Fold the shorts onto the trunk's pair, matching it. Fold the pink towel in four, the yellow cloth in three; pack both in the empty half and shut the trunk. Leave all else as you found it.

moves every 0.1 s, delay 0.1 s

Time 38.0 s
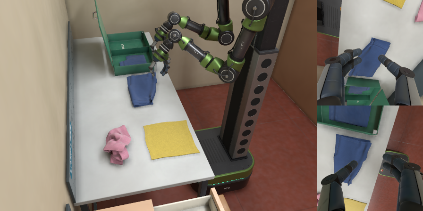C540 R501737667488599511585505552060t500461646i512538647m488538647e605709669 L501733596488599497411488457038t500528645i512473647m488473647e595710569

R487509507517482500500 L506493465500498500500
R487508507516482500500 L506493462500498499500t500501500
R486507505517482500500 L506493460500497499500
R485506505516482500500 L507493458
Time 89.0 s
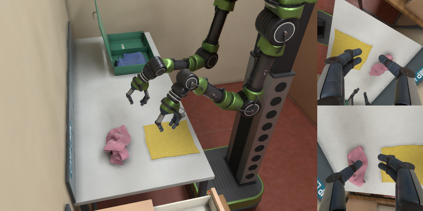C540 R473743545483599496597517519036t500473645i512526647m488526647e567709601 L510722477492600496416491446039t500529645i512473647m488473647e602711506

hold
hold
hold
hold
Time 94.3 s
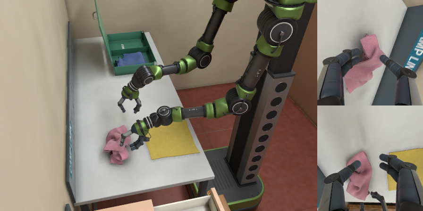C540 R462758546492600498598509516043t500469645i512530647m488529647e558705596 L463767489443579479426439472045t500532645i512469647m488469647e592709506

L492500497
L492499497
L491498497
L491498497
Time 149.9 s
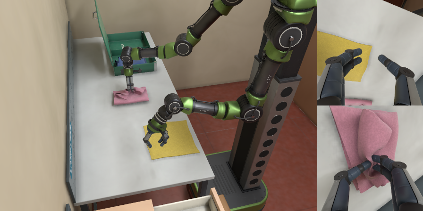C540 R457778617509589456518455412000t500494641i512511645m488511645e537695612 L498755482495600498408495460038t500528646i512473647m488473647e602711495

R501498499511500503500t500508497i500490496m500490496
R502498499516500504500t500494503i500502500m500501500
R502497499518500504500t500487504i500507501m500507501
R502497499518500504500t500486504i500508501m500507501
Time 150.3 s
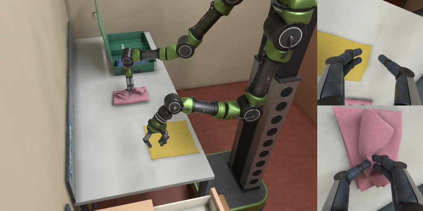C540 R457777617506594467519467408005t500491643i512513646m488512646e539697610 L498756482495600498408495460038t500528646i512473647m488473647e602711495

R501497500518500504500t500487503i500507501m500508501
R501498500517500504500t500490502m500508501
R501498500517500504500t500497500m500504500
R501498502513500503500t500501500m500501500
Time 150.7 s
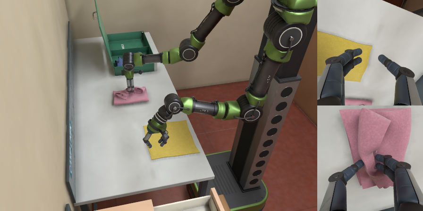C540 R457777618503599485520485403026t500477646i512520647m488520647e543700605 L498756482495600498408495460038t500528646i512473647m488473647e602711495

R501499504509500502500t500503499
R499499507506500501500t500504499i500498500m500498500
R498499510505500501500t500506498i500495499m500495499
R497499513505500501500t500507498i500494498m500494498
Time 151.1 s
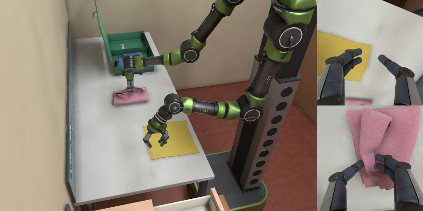C540 R457777620500600498520498402024t500479645i512520647m488521647e544700603 L498755482495600498408495460038t500528646i512473647m488473647e602711495

R497499514505500501500t500505499m500495499
R498499515505500501500t500501500i500498500m500498500
R498499516505500501500
R497499516504500501500
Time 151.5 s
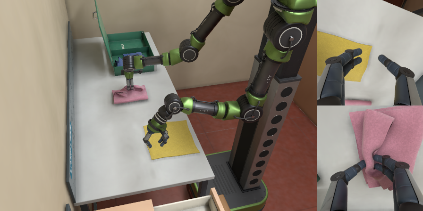C540 R455777625499600504520504402016t500484644i512516646m488517646e543700604 L498756482495600498408495460038t500528646i512473647m488473647e602711495

R497499515504500501500
R497499514505500501500t500499501
R498499513505500501500
R498498511505500502500
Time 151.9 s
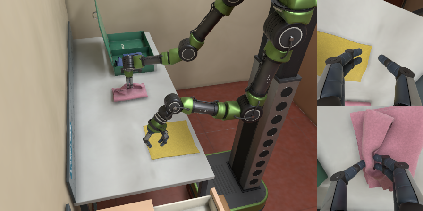C540 R454777630498600509520509402017t500482645i512516646m488517646e542699605 L498756482495600498408495460038t500528646i512473647m488473647e602711495

R499498509504500501500
R500495506503500501500t500499500i500501500m500501500
R500489505t500497500i500504500m500503500
R501481503t500495500i500507500m500505500
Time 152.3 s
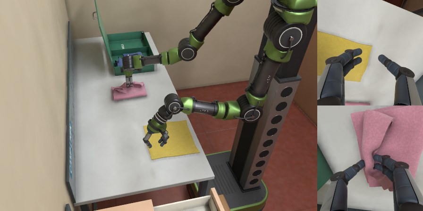C540 R453776633497599513520514403018t500481645i512516646m488517646e541698605 L498756482495600498408495460038t500528646i512473647m488473647e602711495

R501474502i500505500
R501468501t500496500i500505500m500505500
R501467501
R501475501
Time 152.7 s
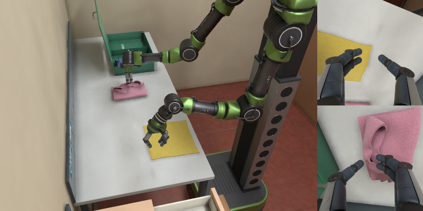C540 R453767634497599514520514403029t500476645i512522646m488523646e544700605 L498756482495600498408495460038t500528646i512473647m488473647e602711495

hold
hold
hold
hold
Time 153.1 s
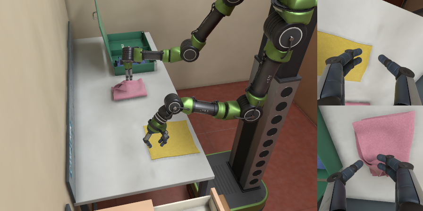C540 R453763634497599514520514403032t500475645i512524646m488524646e544700605 L498756482495600498408495460038t500528646i512473647m488473647e602711495

hold
hold
hold
R500499499
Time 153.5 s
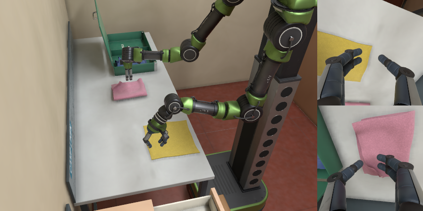C540 R453763634497599514520514403032t500475645i512524646m488524646e544700605 L498755482495600498408495460038t500528646i512473647m488473647e602711495

hold
hold
hold
hold
R499502506498500500500
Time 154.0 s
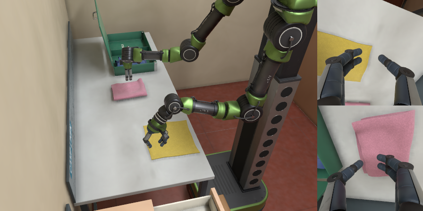C540 R453763634497599514520514403032t500475645i512524646m488524646e544700605 L498756482495600498408495460038t500528646i512473647m488473647e602711495

R497506513496500499500t500501500
R494511521492500498500t500501500m500499500
R493515524490500498500t500501500m500501500
R492518524488500498500t500503499i500498500m500498500
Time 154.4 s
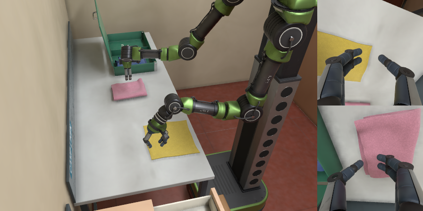C540 R452765637498600510520510402031t500476645i512524646m488524646e542699607 L498755482495600498408495460038t500528646i512473647m488473647e602711495

R493520522488500498500t500501500i500499500
R495521517488500498500t500503499i500498500
R498521511490500498500t500499500i500500501
R500520505493500499500
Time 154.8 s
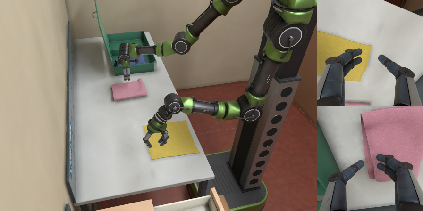C540 R449772645501600495520495402028t500478645i512523646m488523646e534693614 L498755482495600498408495460038t500528646i512473647m488473647e602711495

R501518501t500498501
R501516499
R502512498i500500499
R502507498
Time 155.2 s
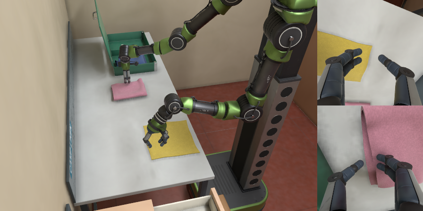C540 R449780646502599489520489403029t500476646i512523647m488522646e530689617 L498755482495600498408495460038t500528646i512473647m488473647e602711495

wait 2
Rm500501501
hold
Ri500500501
R501501499
R502504499
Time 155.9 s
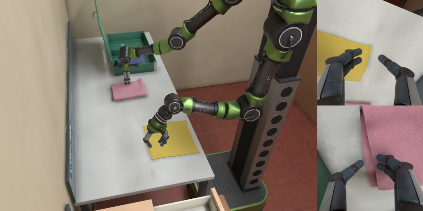C540 R449781645502599489520489403029t500476646i512523646m488522647e529688617 L498756482495600498408495460038t500528646i512473647m488473647e602711495

hold
R502501499
hold
hold
hold
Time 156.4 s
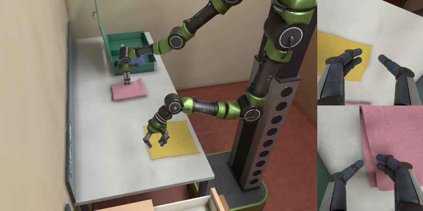C540 R449781645502599489520489403029t500476646i512522647m488522647e528688617 L498755482495600498408495460038t500528646i512473647m488473647e602711495

R502501500
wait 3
Rm500502500
hold
hold
R502501499499501500500t500501500i500499500m500501501
R502502499497501499500
R502502499494501498500
R501501500492500498500i500499500m500501501
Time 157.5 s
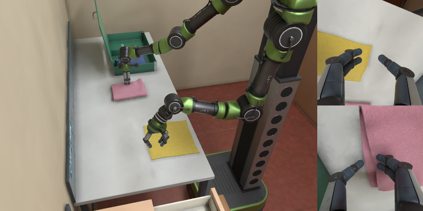C540 R449782645502599488519487403028t500477646i512522647m488522646e527687618 L498755482495600498408495460038t500528646i512473647m488473647e602711495

R501501500493500499500
hold
R502500499t500502499i500499500m500499500
R502499498500500500500t500506498i500496499m500495499
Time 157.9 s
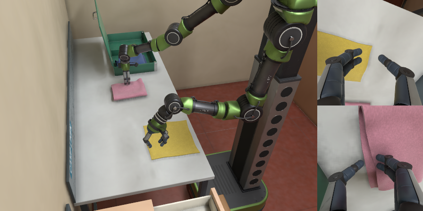C540 R449782645504598480519479404027t500477646i512521646m488522647e524683620 L498756482495600498408495460038t500528646i512473647m488473647e602711495

Rt500512496i500491498m500491497
R502500497t500519493i500485495m500485495
Rt500500502i500497501m500497501
R503500497t500504499i500495499m500495499
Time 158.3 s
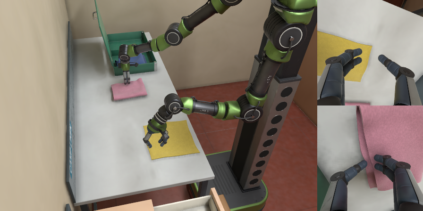C540 R449782645504598480519479404010t500488642i512515645m488515644e524683620 L498756482495600498408495460038t500528646i512473647m488473647e602711495

Rt500513494i500488496m500488496
R503499497t500521489i500483493m500483493
R502499497i500485494m500485494
R502499497t500511495i500490496m500490496
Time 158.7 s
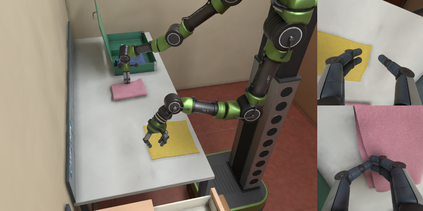C540 R449782644504598480519479404000t500498639i512506642m488505642e525684620 L498755482495600498408495460038t500528646i512473647m488473647e602711495

R502500497t500512494i500489495m500489495
hold
Rt500512494i500489496m500490496
Rt500510495i500491497m500491497
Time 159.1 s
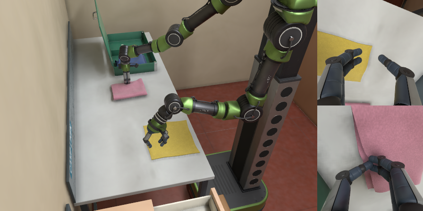C540 R449782644504598480519479404000t500498640i512505643m488504643e525685619 L498755482495600498408495460038t500528646i512473647m488473647e602711495

Rt500509496
Rt500509496i500493497m500493497
R501500499t500506498i500495498m500494498
Rt500504499i500496499m500496499
Rt500502500i500498500m500498500
R502500499t500500501i500499500m500499500
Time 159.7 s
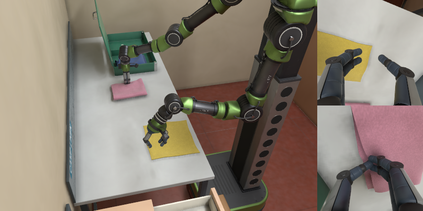C540 R449782643504598480519479404000t500498641i512504644m488504644e525684619 L498755482495600498408495460038t500528646i512473647m488473647e602711495

Rt500508496i500493497m500492497
Rt500518489i500484492m500484492
R502501499t500522486i500481490m500481490
hold
R502500500m500482490
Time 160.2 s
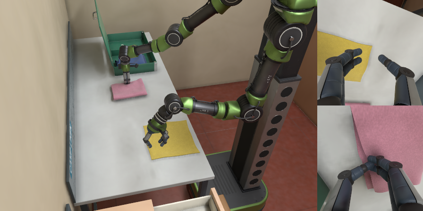C540 R449783643504598480519479404000t500502640i512502643m488502643e525684619 L498756482495600498408495460038t500528646i512473647m488473647e602711495

Ri500483490
hold
R502501500
hold
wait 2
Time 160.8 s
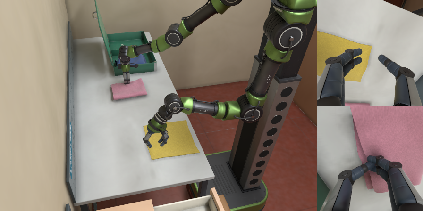C540 R449783643504598480519479404000t500502639i512502643m488502643e524684620 L498755482495600498408495460038t500528646i512473647m488473647e602711495

R502496500i500483491
R502491500t500510494i500489495m500489495
R502489500t500496501i500501500m500501500
R502489499t500486506i500510503m500510503
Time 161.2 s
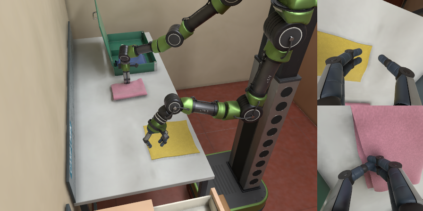C540 R449782643504598480519479404000t500502640i512502643m488502643e526685619 L498756482495600498408495460038t500528646i512473647m488473647e602711495

R502493499t500484506i500512503m500513503
R502495500501500500500t500487505i500509503m500509503
R501497502502500501500t500489502i500509501m500509501
R501498504t500495500i500504500m500504500
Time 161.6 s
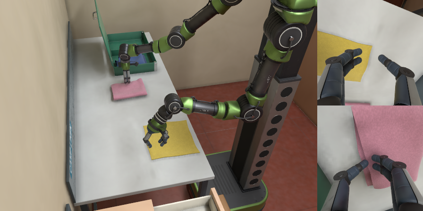C540 R449779644504598480519480404009t500486645i512512647m488513647e528687619 L498755482495600498408495460038t500528646i512473647m488473647e602711495

R501499505502500501500t500493500i500507500m500507500
R501499505502500500500t500497500i500504500m500504500
R501499504503500500500t500494500i500507500m500507500
hold
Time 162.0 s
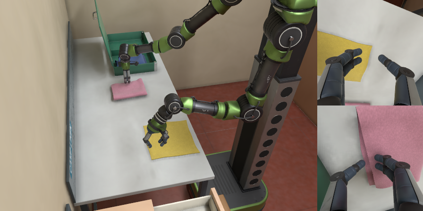C540 R449779645504598483519482403022t500480646i512519647m488519647e528687619 L498755482495600498408495460038t500528646i512473647m488473647e602711495

R501502501502500501500
R501505500
R501505500
hold
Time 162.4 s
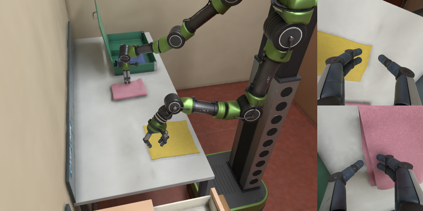C540 R449781646503599485519484403030t500476646i512523646m488523647e527687619 L498755482495600498408495460038t500528646i512473647m488473647e602711495

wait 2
R502499499m500499500
hold
R502501499
R502504498
hold
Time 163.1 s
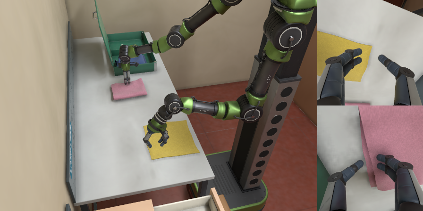C540 R449781646503599485519484403030t500476646i512523646m488523647e527686619 L498755482495600498408495460038t500528646i512473647m488473647e602711495

hold
Ri500500501
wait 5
Ri500501500m500500501
hold
hold
R502497499t500499500i500502501m500501501
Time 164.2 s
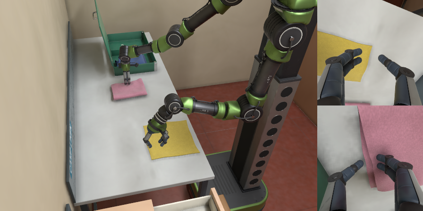C540 R449782646503599484519484403030t500476646i512523646m488523647e526685619 L498755482495600498408495460038t500528646i512473647m488473647e602711495

R502492499t500497500i500504501m500503500
R502488499500500500500
R502486499499500500500t500497500i500506500m500505500
R502484499498499499500i500504500
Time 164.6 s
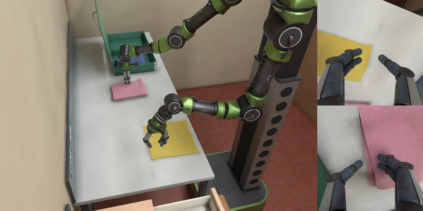C540 R449780646503599484519484403034t500474646i512525647m488525647e528687619 L498756482495600498408495460038t500528646i512473647m488473647e602711495

R502484498t500497500m500503500
R502484497497499499500
R502485496497500499500t500496500i500502500m500503500
R502485495497500499500
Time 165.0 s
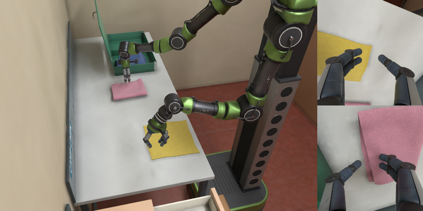C540 R449775645504598482520481404041t500471646i512529647m488528647e530689618 L498755482495600498408495460038t500528646i512473647m488473647e602711495

R503485495497500499500
R502489496
hold
hold
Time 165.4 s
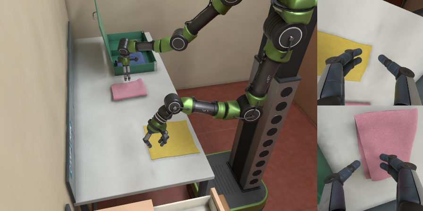C540 R449771644505598479519478404045t500468646i512530647m488530647e532690618 L498755482495600498408495460038t500528646i512473647m488473647e602711495

hold
hold
R501501499 L501502499
R502508499e499508500 L501508499e499509500
R502517499e499518500 L501517499e499518500
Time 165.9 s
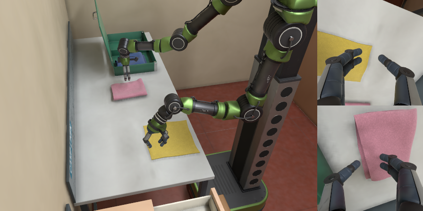C540 R449771644505598478519478404045t500468646i512530647m488530647e531690618 L498756482495600498408495460038t500528646i512473647m488473647e602711495

R502524500e500526500 L502525500e499526500
R501524500e499527500 L501525500e499527500
R501518500e499520500 L501519500e499521500
hold
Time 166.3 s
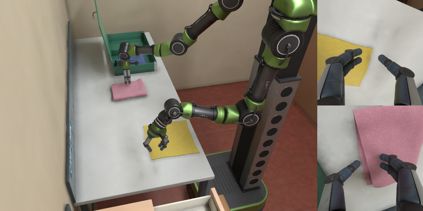C540 R450778644505598478519478404045t500468646i512530647m488530647e532697618 L498763482495600498408495460038t500528646i512473647m488473647e602718495

R501502499 L501503499
hold
hold
hold
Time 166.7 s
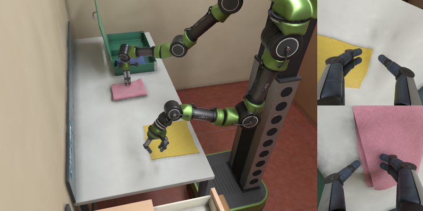C540 R449780644505598478519478404045t500468646i512530647m488531647e532700618 L498765482495600498408495460038t500528646i512473647m488473647e602721495

R501500499i500500499
R501503499
R502504499
R502502499i500501500
Rm500500499
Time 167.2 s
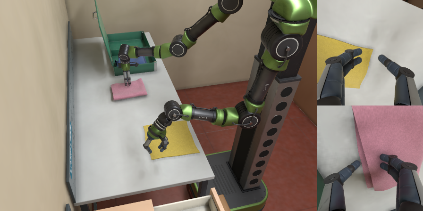C540 R449781643505597478519478404045t500468646i512530646m488530647e531700618 L498765482495600498408495460038t500528646i512473647m488473647e602721495

hold
R501501499
hold
R501502499
Rm500500501
hold
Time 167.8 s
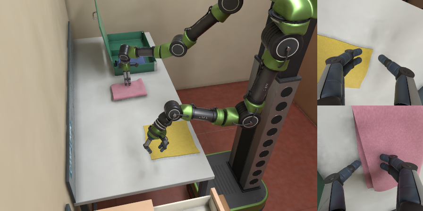C540 R449781643505598479519478404045t500469645i512530646m488531646e531700618 L498765482495600498408495460038t500528646i512473647m488473647e602721495

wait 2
R502502499499500501500i500501501
R502502499498500501500t500501500i500500501m500499500
R502502498497500500500t500505499i500496500m500496499
R502501497t500512497i500491498m500491498
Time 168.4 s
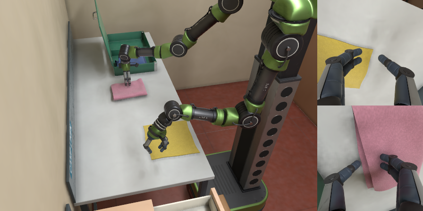C540 R449782644504597478519477405044t500469645i512531647m488531647e531700618 L498765482495600498408495460038t500528646i512473647m488473647e602721495

R502501497497500499500t500520494i500484496m500484496
R502500497497500500500t500528489i500477493m500476493
R502500498497500500500t500524490i500479493m500478493
R502501497496500499500t500513495i500486496m500485496
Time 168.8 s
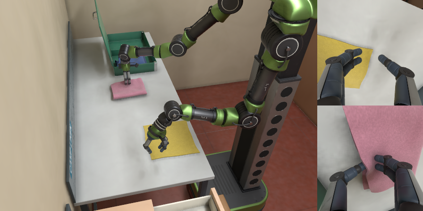C540 R449782642505597474519474405004t500493638i512514643m488514642e531700619 L498765482495600498408495460038t500528646i512473647m488473647e602721495

R502501497496500499500t500502502i500494500m500494500
R502501497496500499500t500499503i500496501m500495501
R502501496496500499500t500495504i500500501m500499501
R503502496495500499500t500490505i500504502m500504502
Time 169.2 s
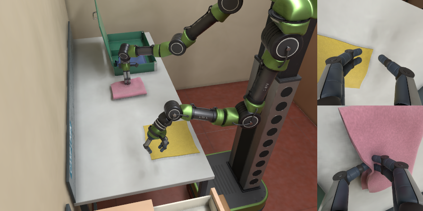C540 R450782642506595470519470407001t500493639i512512644m488512644e530699620 L498765482495600498408495460038t500528646i512473647m488473647e602721495

R503502496494500499500t500488505i500506502m500507502
R503501497494500499500t500489505i500506503
R502500498t500492503i500506502m500507502
Rt500497502i500505502m500505502
